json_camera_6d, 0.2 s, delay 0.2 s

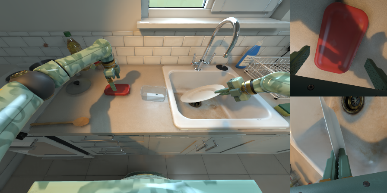R 426 -21 565, -37 15 92, 49 87 5, 3. L -183 -89 616, 7 65 76, 0 -76 65, 110. Camera 1389, 0 -65 -76
{"right": {"position": [0.426, -0.021, 0.565], "rotation": [0.792, -0.469, 0.391, 0.489, 0.871, 0.055], "gripper": 0.003}, "left": {"position": [-0.183, -0.089, 0.616], "rotation": [-0.998, 0.043, 0.054, 0.003, -0.757, 0.653], "gripper": 0.110}}

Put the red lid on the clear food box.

{"right": {"position": [0.407, -0.024, 0.662], "rotation": [0.788, -0.471, 0.396, 0.488, 0.870, 0.064], "gripper": 0.000}, "left": {"position": [-0.183, -0.090, 0.616], "rotation": [-0.998, 0.044, 0.055, 0.003, -0.757, 0.654], "gripper": 0.110}}
